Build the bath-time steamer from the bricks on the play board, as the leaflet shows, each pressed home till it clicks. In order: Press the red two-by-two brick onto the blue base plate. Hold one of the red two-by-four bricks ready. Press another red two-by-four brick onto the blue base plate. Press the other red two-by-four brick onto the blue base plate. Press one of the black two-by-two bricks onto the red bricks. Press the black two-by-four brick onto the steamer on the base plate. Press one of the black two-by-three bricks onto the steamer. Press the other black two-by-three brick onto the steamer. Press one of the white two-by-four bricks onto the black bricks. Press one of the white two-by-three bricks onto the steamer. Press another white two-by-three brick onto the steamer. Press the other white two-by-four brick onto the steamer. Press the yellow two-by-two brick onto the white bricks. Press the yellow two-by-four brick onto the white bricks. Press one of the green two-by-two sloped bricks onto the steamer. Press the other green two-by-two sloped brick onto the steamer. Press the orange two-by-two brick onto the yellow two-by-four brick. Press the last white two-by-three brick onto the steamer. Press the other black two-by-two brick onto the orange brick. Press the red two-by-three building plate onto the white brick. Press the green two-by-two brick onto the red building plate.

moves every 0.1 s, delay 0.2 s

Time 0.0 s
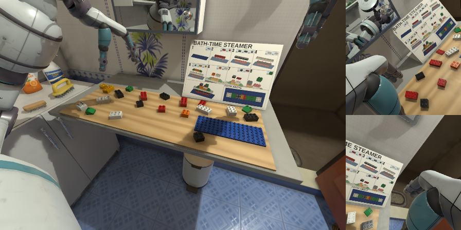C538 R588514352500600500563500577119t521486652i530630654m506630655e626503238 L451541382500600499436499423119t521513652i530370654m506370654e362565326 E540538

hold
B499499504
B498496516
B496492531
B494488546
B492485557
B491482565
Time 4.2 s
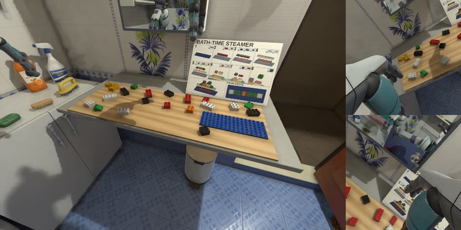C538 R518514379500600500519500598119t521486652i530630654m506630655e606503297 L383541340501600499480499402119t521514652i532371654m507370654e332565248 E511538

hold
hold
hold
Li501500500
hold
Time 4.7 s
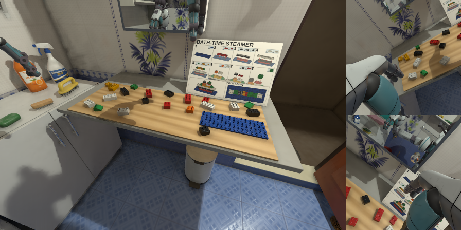C538 R518514379500600500519500598119t521486652i530630654m506630655e606503297 L383541340501600499480499402119t521514652i533371654m509370654e332565248 E511538

Ri502500500m501500500
Ri503500500m502500500
Ri503500500m503500500
hold
hold
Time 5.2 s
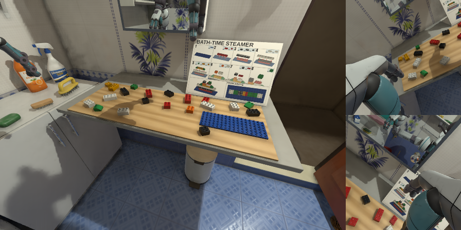C538 R518514379500600500519500598119t521486652i533629654m508630655e606503297 L383541340501600499480499402119t521514652i534371654m509370654e332565248 E511538

hold
hold
R498507500t500501500i500496501m500498500
R496514501500499500500t500505501i500492501m500495500
R494519502500498500500t500508501i500490500m500492500
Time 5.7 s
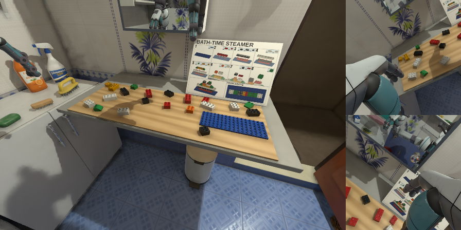C538 R518515379500600500519500598119t521487652i533628654m509630654e606503297 L383541340501600499480499402119t521514652i534371654m509370654e332565248 E511538

R493521502501498500500t500510501i500490500m500490500
R490525502501498500500t500510500i500490500m500489500
R489527502500497500500t500510500i500490500m500489500e500513504
R488529503500497500500t500510500i501490500m500490500e500514504
R487531503501497500500t500510500i501490500m500490500e499516505
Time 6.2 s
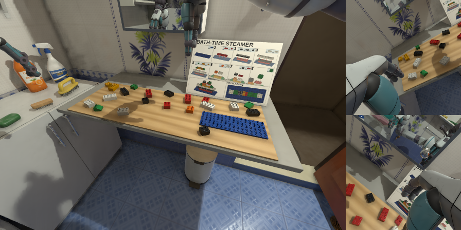C538 R513529380500600501514499599087t522503653i533609655m509613654e606510299 L383541340501600499480499402119t521514652i534371654m509370654e332565248 E511538

R487533503501497500500t500511500i500490500m500489500e499517505
R487534503501497500500t500511500i500495500m500489500e498517505
R487534503501497500500t500504500i500496500m500495500e498518505
R487534503501497500500t500503500m500497500e497517505
R487534502500497501500t499500500i500499500e497519505
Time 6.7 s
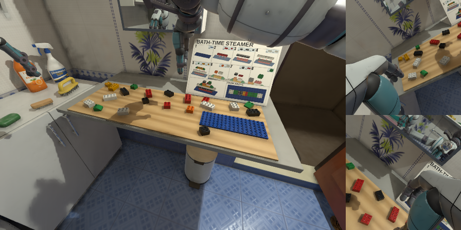C538 R507545381500600502509498600062t522516653i534599655m509599655e605518302 L383541340501600499480499402119t521514652i534371654m509370654e332565248 E511538

R487534502500496500500t500508499i499496499m500495499e496518505
R488534503501496500500t500502500i500499500m500499500e497517504
R488532503501497500500t500504500i500498500m500498500
R488530503501497500500t500498500i500502500m500502500
R488528503501497500500
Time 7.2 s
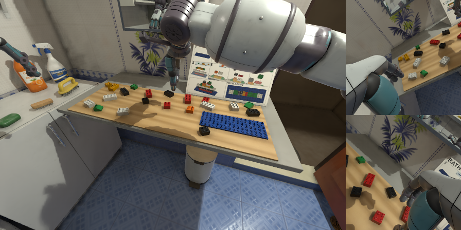C538 R500564383500600503503497600055t521520653i534596654m509596654e603528305 L383541340501600499480499402119t521514652i534371654m509370654e332565248 E511538

R489525502501498501500t500498500
R491523502501498501500e497510502
R494520501e499508501
R496516501500499500500
R498510500
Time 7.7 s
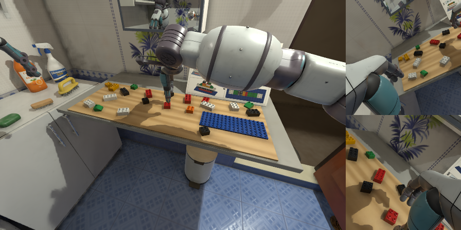C538 R495577384500600505499495600058t521519653i533597654m509598654e600535306 L383541340501600499480499402119t521514652i534371654m509370654e332565248 E511538

hold
hold
hold
R499506504500501500500t500504500i500497500m500497500 L505504505500502500500t500497501i500506501m500503500
R498513508500502500500t500505500i500496500m500496500 L513509512500505500500t500494501i500510501m500507500
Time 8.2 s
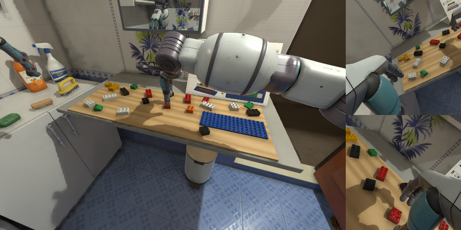C538 R494579384500600504498496600058t521519653i533597654m509598654e600536306 L383541340501600499480499402119t521514652i534371654m509370654e332565248 E511538

R498519508500502500500t500505500i500496500m500496500 L525513524500510500500t500491501i500511500m500510500
R499519506t500504500i500496500m500496500 L534515533500514499500t500490501i500510500m500511500
R500515503t500503500i500496500m500496500 L538516535501515499500t500490500i500510500m500510500
R501509501t500503500i500496500m500496500 L537516534501515499500t500489500i500510500m500510500
R500504500t500503500i500496500m500496500 L536516533502514498500t500490500i500510500m500511500
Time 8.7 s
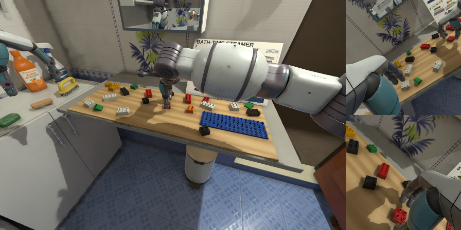C538 R493588387500600504501496600045t522525653i533591654m509591654e598541307 L399549355500600498460498409091t522499654i534389655m509385654e330549249 E511538

R500502499t500503500i500496500m500496500 L534516532502514498500t500490500i500510500m500511500
Rt500504500i500496500m500496500 L533516532502514498500t500490500i500505500m500511500e514433516
Ri500496500m500496500 L534516532502513498500t500490500i500505500m500505500
Rt500504500i500496500m500496500 L534518532501513498500t500498500m500505500e524453531
Rt500504500i500496500m500496500 L533518532501513498500t500498500i500503500e527463536
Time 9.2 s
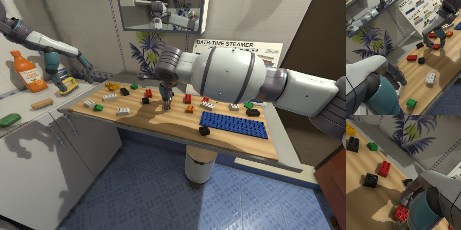C538 R493589387500600504501496600035t522530653i533585654m509585654e598542307 L415556370500600499440499420064t522485653i534400655m509400654e336510257 E511538

Rt500504500i500496500m500496500 L534517533502514498500m500501500e527477540
Rt500499500i500496500m500496500 L535518533502514498500t500490499i499505499m500504499
Rt500506498i500498499m500498499 L537519534502514498500t500498500i500501500m500501500
Rt501521495i499493498m500493497 L538520536502515498500i500499500
R500498501t503534489i498488496m500488495 L540520538501516499500
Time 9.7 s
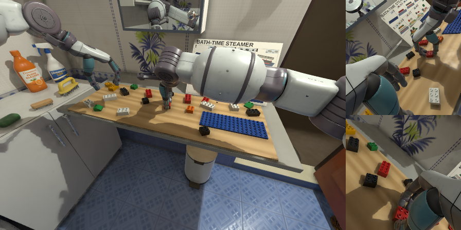C538 R493588387500600504501496600029t522531653i533580654m509581654e598542307 L434566388502600499422501438053t522478653i533405654m509404654e351496279 E511538

R500493501t503534488i498485495m499485494e500493500 L543520540501517499500m500499500
R502488499500501500500t503534488i498482495m499483493e502490499 L544520541502517498500
R508484496e507490497 L543518540502516498500
R516483492500502500500e513491494 L538516535502515499500
R529484487500504500500e525492488 L528513524502511500500e529521530
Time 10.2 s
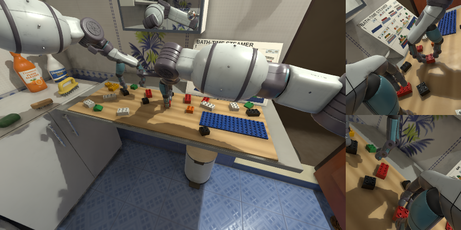C538 R495584387500600504502496600025t522535653i533580654m509581654e599539307 L456576409504600500406503465058t521481653i534403654m509403654e374502307 E511538

R540485482500505500500e534493482 L516509514501506499500e514520517
R547489477500506500500e539495477 L505504505501502499500e504513507
R548492476499506500500e541496474 L501500501
R550495477499506500500e539500473
R550497477499506500500e538500471
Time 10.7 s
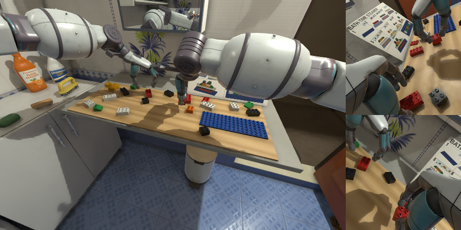C538 R516577377500600505511495599025t521535653i534580655m509581654e617536297 L464580416504600501403505476058t521481653i534403654m509403654e382510316 E511538

R551501477499507499500e537500469
R550501477499507499500e536500467
R550502477499506500500e536501464
R549502478499506500500e533502464
R547503479499506499500e531502464
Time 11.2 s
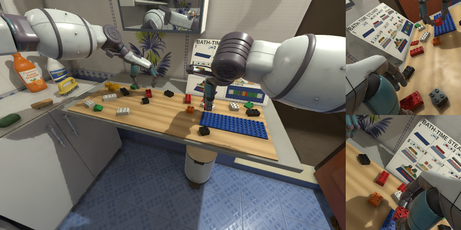C538 R543577365500600505523495597025t521535653i534580655m509581654e637536279 L464580416505600501403505475058t521481653i534403654m509403654e382510316 E511538

R541503481499505499500e526501467
R529503486499504500500
R517501492t505534487i498483494
R507501497499501499500
hold
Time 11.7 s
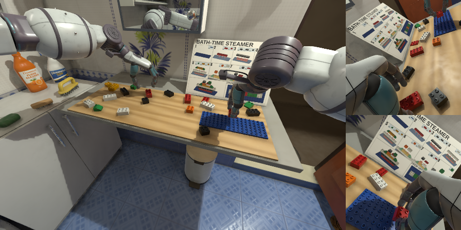C538 R561578356501600505530495595025t522535653i534580655m509581654e649537264 L464580416505600501403505475058t521481653i534403654m509403654e382510316 E511538

hold
hold
R500507499
R501514498
R501516498500500501500
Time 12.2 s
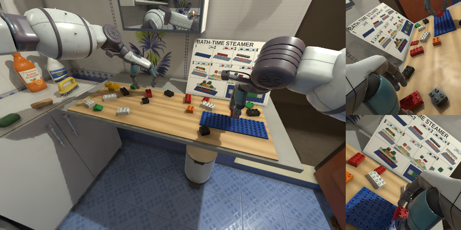C538 R562579356502600504531496595025t522535653i534581654m509581654e649538264 L464580416505600501403505475058t521481653i534403654m509403654e382510316 E511538

R501514500
R500511500
R499508500
R498504500501500500500
R497502501
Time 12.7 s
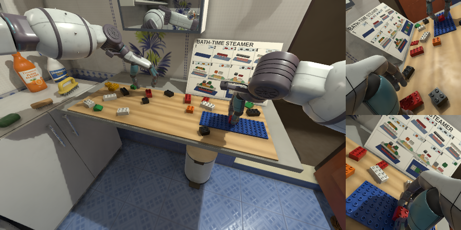C538 R562586356501600504531496595025t522535653i534581654m509581654e650541263 L464580416505600501403505475058t521481653i534403654m509403654e382510316 E511538

R499501499
R502501498e502496497
R500501498
R497501499 L500500500
R498504500
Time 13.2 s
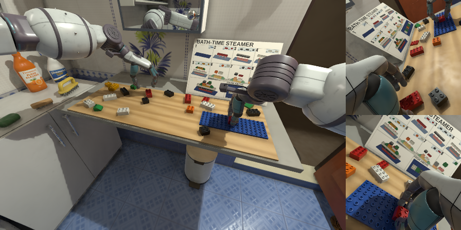C538 R562586355501600505531495595025t522535653i534581654m509581654e650541263 L464580416505600501403505475058t521481653i534403654m509403654e382510316 E511538

R501508501
R501512501
R501515501
hold
hold
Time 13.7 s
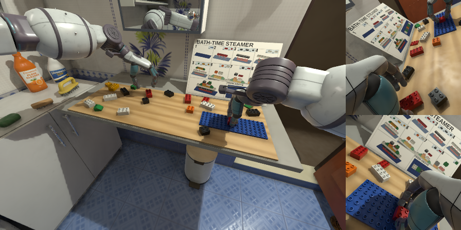C538 R562587356501600506531494595025t522535653i534580654m509580653e650542263 L464580416505600501403505475058t521481653i534403654m509403654e382510317 E511538

R501513501
hold
R501512501t502526492i498488497m499488496 L501503502t500498500i500501500m500502500
R501507501t501509498i499496499m500496499 L504509503t500495500i500505500m500505500e501507503
R501502501t500499500i500501500m501500500 L507516504t500495500e501515505
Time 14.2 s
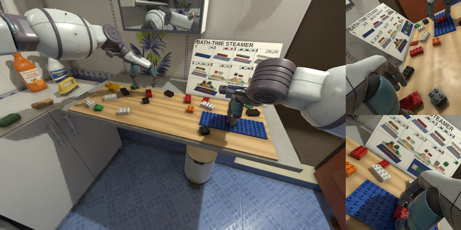C538 R562587356500600506531494595025t522535652i534580654m509580653e650542263 L464580416505600501403505475057t521481653i534403654m509403654e382510317 E511538

R501501501m500500499 L507521504t500495500i500505500m500505500
R500500500m500501500 L505522503t500495500i500505500m500505500
R500499500t500501500i500501500 L502517501i500505500m500505500
R500497500t500499500i500503500m500503500 L501512500t500496500i500504500m500505500
R500490500t500494500i500508500m500508500 Lt500495500i500504500m500505500
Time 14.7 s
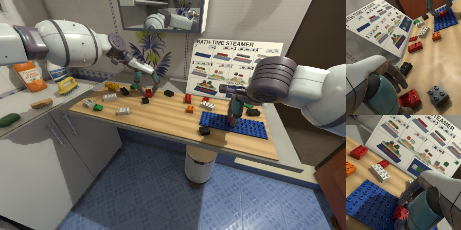C538 R561587356501600505531495595030t522532653i534582654m510582654e650542263 L467590417504600501403505475040t522473654i534412654m509412654e383516319 E511538

R501483500t499489500i500510500m499511500 L500503500t500495500i500504500m500505500
R506481498t499489500i500511500m500512501 L500500500t500495500i500504500m500505500
R513483496499500500500i500508500e506490490 Lt500495500i500504500m500505500
R526486492e512492479 Lt499500500i500504500m501500500
R537487489498500500500m500501500e518493468 Li500501500m500499500
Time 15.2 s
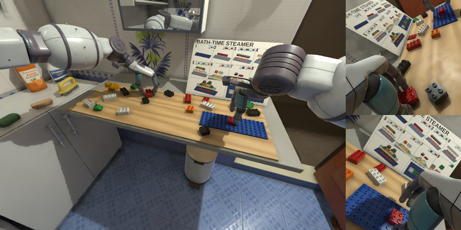C538 R564580355501600504531496595055t521520653i534596654m509596654e651538261 L467591417505600501403505475029t522468654i534417655m509418655e383517319 E511538

R544489487498500501500e519495462 Lt501485496i499505498m500507497
R546489487e519496459 L500499500t503471491i499511496m499514495
R545492487498500500500 L500495500t504463486i498516495m499518493
R541493488498500500500 L500489500
R530494491 L500489500500497500500i498516495
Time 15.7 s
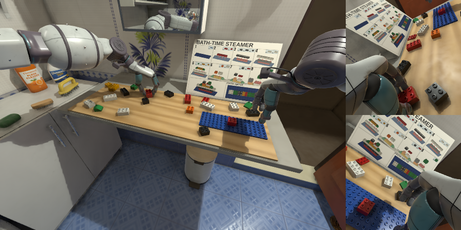C538 R586574348500600502531498595058t521519653i534597654m509597654e661536241 L467591417505600501403505475025t522465653i534419654m509419654e383517319 E511538

R518496494499501500500 L500493500500493500500i498517495
R508498498 L501496501500486500500t503466488
L501497502500479500500
R500500500500500500500 L501500502500475500500
L502500502500474500500
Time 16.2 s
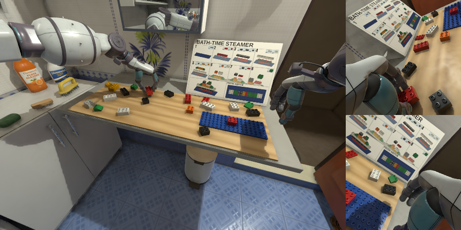C538 R596572345500600500531500595058t521519653i534597654m509597654e664537234 L467587418504600502412504452025t522464653i534419654m509419654e381511316 E511538

L502501502500473500500
L502502502501473500500
L502503501501475501500e529452494
L502502501501477501500e532458496
L501502501501482500500
